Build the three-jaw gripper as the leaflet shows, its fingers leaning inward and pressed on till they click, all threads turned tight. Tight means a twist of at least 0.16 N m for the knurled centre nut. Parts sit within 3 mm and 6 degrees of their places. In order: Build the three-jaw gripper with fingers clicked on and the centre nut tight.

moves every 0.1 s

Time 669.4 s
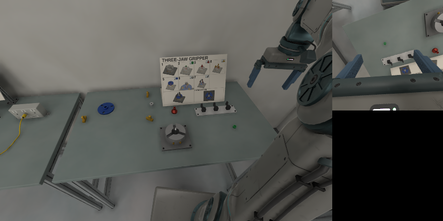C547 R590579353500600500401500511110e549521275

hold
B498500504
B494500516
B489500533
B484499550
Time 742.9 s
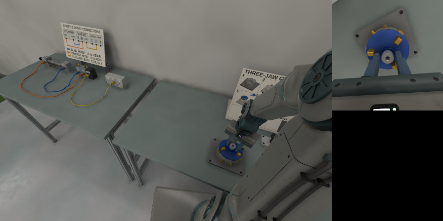C547 R575645331500600500421500562033e551522276

R500500500500437500500
R500500500500437500500
R500500500500437500500
R500500500500437500500
R500500499500438500500
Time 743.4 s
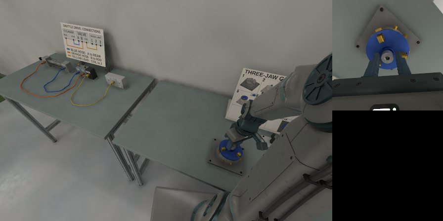C547 R575645331501600500410501456033e552521276

R500500500499438500500
R500500500499437500500
R500500500500437500500
R500500500500438501500
R500500500500438500500
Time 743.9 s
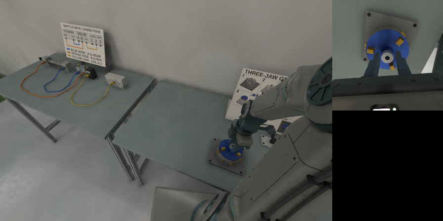C547 R575646331500600500500500400033e553521275

R501500500500437500500
R500499500500445500486
R500500500500487500500
R500500500500533500500
R500500500500558500500
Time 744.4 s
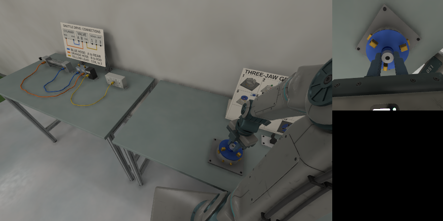C547 R575645331500600500523500403025e553521275

R500500500500563500500
R500500500500563500493
R500500500500563500504
R500500500500562499500
R500500499500562499500
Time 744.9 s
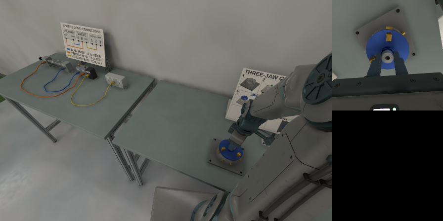C547 R575646331501600500423500437025e552522276

R500500499501563500500
R500500499501563500500
R500500499500563500500
R500500499500563500500
R500500499500563500500
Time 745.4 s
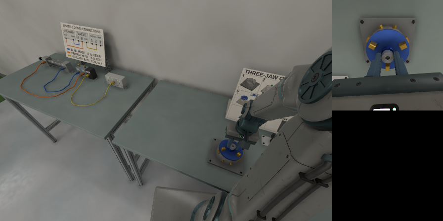C547 R575646331500600501409500542025e551521276

R500500499500562500500
R500500499500562500500
R500500499500563500500
R499500500500563500500e502500500
R499500500500563500500
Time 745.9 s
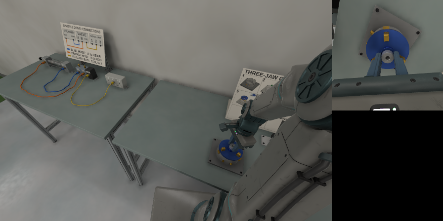C547 R575646331501600500498500600025e550521277

R499500500500563500500
R499500500500563500500
R499500500500562500500
R500500500500562500500
R500500500501563500500
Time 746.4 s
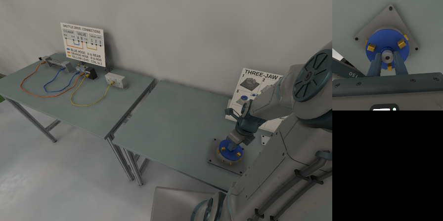C547 R575646331500600500589500546025e550522277

R500500500501559500500
R500500500500538500500
R500500500500515500500
hold
hold
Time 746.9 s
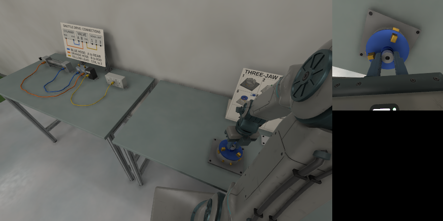C547 R575646331500600500600500502025e550521277

R500500500500475500510
R500500500500450500508
R500500500500438500500
R500500500500438500500
R500500500500438500500
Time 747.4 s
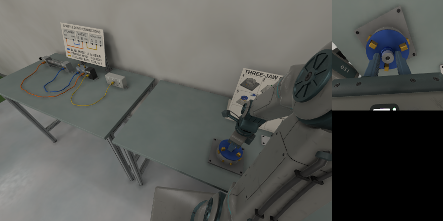C547 R575646331500600500561500579033e550521277

R500500500500437500500
R500500500500437500500
R500500500499437500500
R500500500499438500500
R500500500500438500500
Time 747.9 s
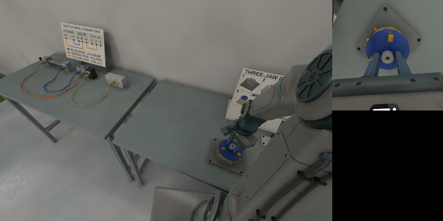C547 R575646331501600500456500590033e551522277

R500500500500437501500
R500500500500437500500
R500500500499437500500
R500500500499437500500
R500500500500438500500
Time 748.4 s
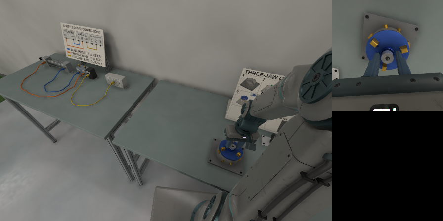C547 R575646331500600500400500499033e552522276

R501500500500438500500
R500499500500437500500
R500500500499437500500e505501497
R500500500499438500500
R501500499500438500500
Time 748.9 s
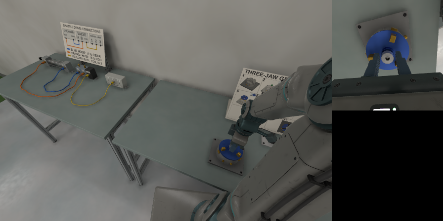C547 R575645331501600500456500410033e553522275

R500500500500437501500
R500500500500437501500
R500500500500437500500
R500500500500446500486
R500500500500487500500
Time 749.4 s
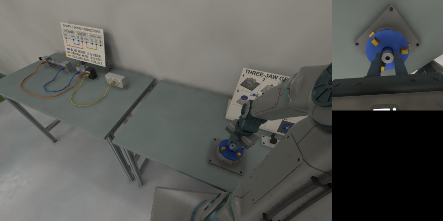C547 R575645331500600500553500415025e554522275

R500500500500532500500
R500500500500557500500
R500500500500563500494
R500500500500563500500
R500500500500562499500
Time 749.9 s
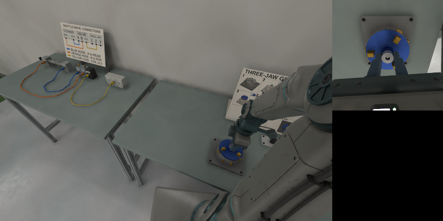C547 R575646331500600500458500409025e553522275

R500500500500562499500
R500500500500562500500
R500500500501562500500
R500500499501562500500
R500500499500563500500
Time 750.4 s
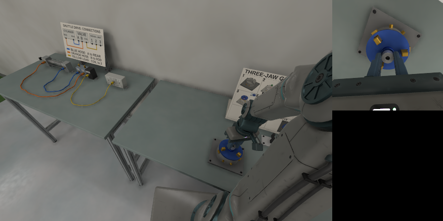C547 R575646331500600500400500497025e552521276

R500500499500563500500
R500500499500562500500
R500500499500562500500
R500500499500562500500
R500500500500563500500
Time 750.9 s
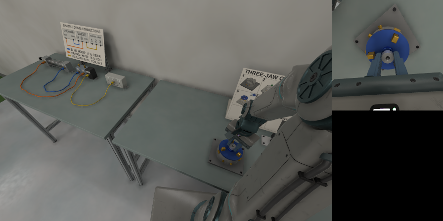C547 R575646331500600500453500588025e551521276

R500500500500563500500
R500500500500562500500
R500500500500562500500
R500500500500562500500
R500500500500562500500
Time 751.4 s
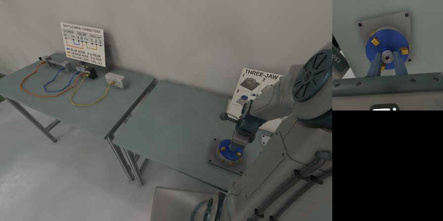C547 R575646331500600500558500581025e550521277

R500500500500563500500
R500500500500563499500
R500500500500559499500
R500500500500539500500
hold
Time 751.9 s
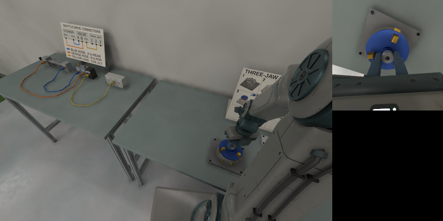C547 R575646331500600500600500506025e549522278

hold
hold
R500500500500501500510
R500500500500501500509
hold
hold
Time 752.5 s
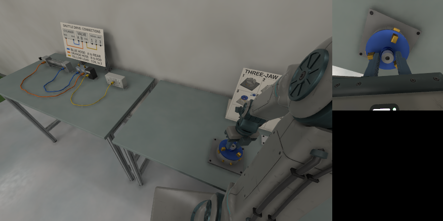C547 R575646331500600500600500505034e549522278

R501494500
R502483501500499500500
R514477504500493500500
R532481509500483500500
R550490515500475500503e519504516
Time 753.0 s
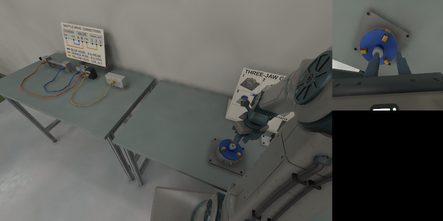C547 R584638333500600500598500521034e549521275

R560497518500471500500
R564500519500469500500
R564502519500468500500
R564503519500467500500
R564503519500467499500
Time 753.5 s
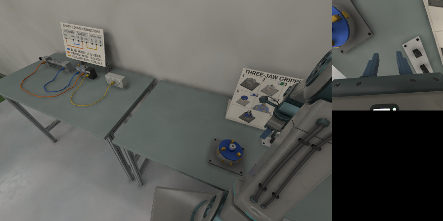C547 R616638343500600500572501570037e566527289

R562506519500469499503
R559513518500470500500e545526518
R547521513501476500500
R529525507501486500500
R510520504501494499500
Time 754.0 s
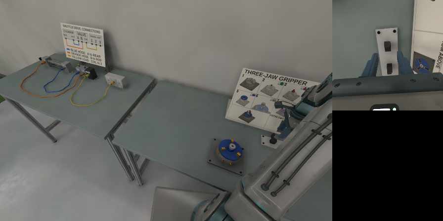C547 R639647350499600500539500592040e585540298

R501510502
R500502501500500499500
hold
R499500500
hold
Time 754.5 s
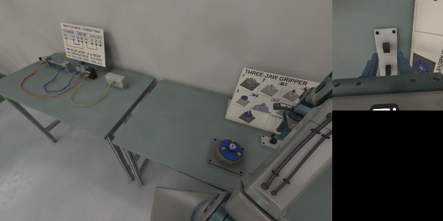C547 R639649350501600500538500592040e587541299

R500502499
R501512499500501500500
R502523497
R501531497500501500500
R501532498500501500500
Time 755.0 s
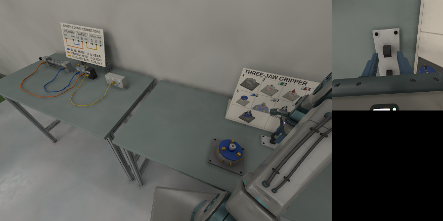C547 R640659349500600500540500592040e589544301

R500526499
R500518500
R500508500
hold
hold
R500500500500500500460
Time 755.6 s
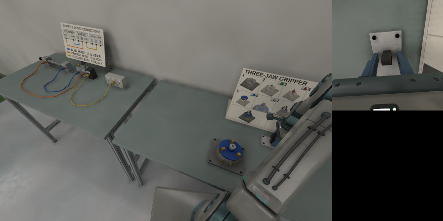C547 R640665349500600500540500592040e592547304

R500500500
hold
hold
hold
hold
R500485500
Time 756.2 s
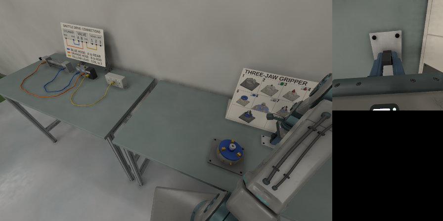C547 R640665349500600500540500592017e592547304

R498469499500499500500
R490452498500493500500
R479446497500485500500
R463452495500473500500e470470470
R448464492500463501500
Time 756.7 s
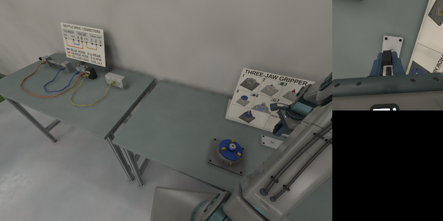C547 R629641347501600501513499599017e581535294

R439480490499456501500
R434491490499452501500
R432499490499450501500
R433501489500451501500
R434503489500452500500
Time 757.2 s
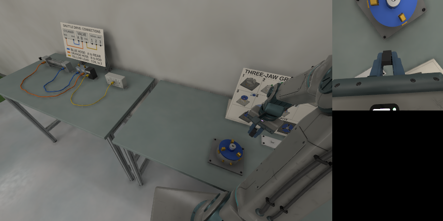C547 R595638342500600500434500575017e564525282

R438506490500455500500
R455511493499467501500
R474514496499480501500
R490511499500491501500
hold
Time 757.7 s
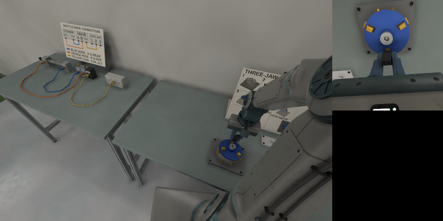C547 R579643339500600500408500540017e557523279

hold
hold
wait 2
R500501500
R500502501
R500504501
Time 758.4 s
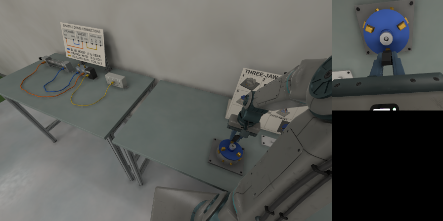C547 R579643340500600500409500541017e558523279

R500505501
R500506500
R500505500
R500505499
R500505499
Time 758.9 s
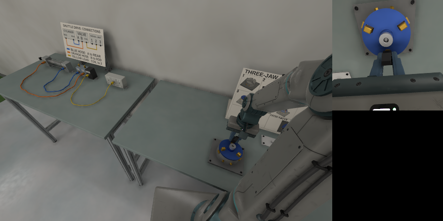C547 R579646340500600500409500541017e559524281

R499506500
R500506500
R500505500
R500506500
R500507500
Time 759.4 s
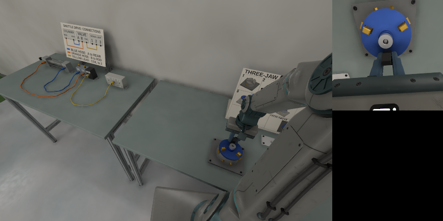C547 R579648340500600500409500540017e560524283

hold
R500505500
R500503500
R500500500
R500498500
R500497500
R500497500
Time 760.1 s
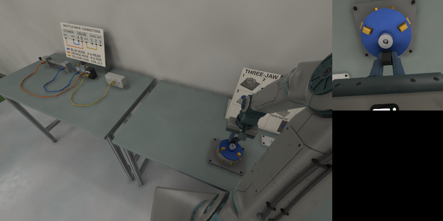C547 R579647339500600500409500540017e560524282

hold
hold
R500500500
hold
hold
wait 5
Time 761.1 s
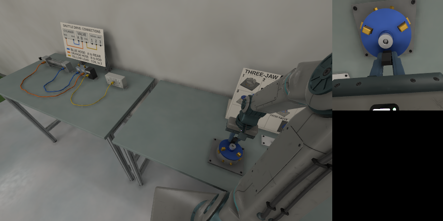C547 R579648340500600500409500541017e560524282

R500500500500500500510
hold
hold
hold
R500496500
R500483500
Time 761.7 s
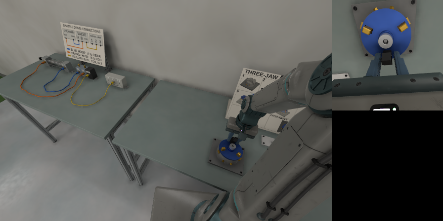C547 R578647340500600500409500541027e560524282

R501471500
R506468499500497500500
R515473500499491500503
R534483501499480500500
R552492501500471500500
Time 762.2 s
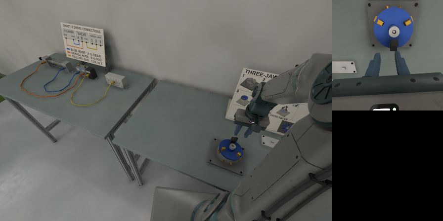C547 R585634340500600500404500527030e556522276

R563498501500465500500
R566500501500463500504
R566500501500462500500
R566500501500462500500e543515505
R566500501500462500500e545518503
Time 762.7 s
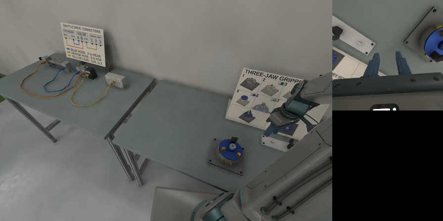C547 R619633340500600500407500464034e574528280

R566501501500462500504e545521501
R565503502500463499500e545525501
R563509502500464499500e546528502
R556522501500468500500
R545533501500474500500
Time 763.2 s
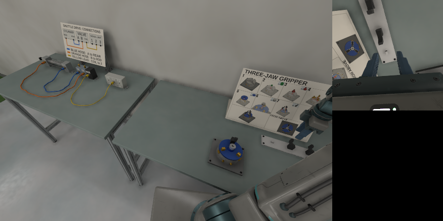C547 R651637341499600499447499415038e598541281

R526535501501484499500
R511528501501493499503
R501515500
hold
hold
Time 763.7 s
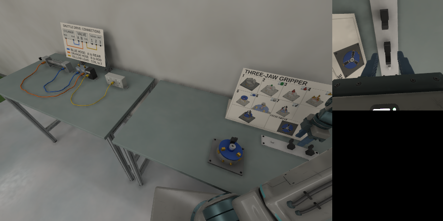C547 R658649341500600500460500408041e606549282

hold
hold
R500502500
R500512500
R500524500
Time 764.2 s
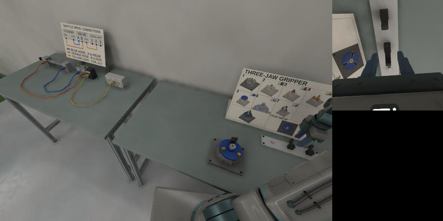C547 R659652341500600500460500408041e607550283

R500531500
R500531501
R500525501
R500518500
R500509500
